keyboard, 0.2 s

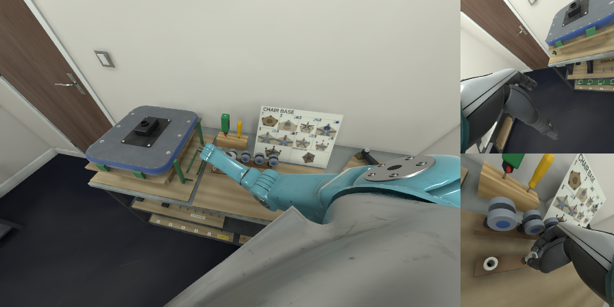R -8 652 489, 0 100 0, 78 0 63, 13, tips 15 33 124, 21 62 125, 4 60 125. L -538 370 -37, 0 100 0, 56 0 -83, 96, tips 15 12 123, 21 -106 124, 4 -106 125. Base. Head -34 48. Camera 719, 0 74 67, 100 0 0

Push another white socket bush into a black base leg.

R> d27 r26 s3 q2 x12
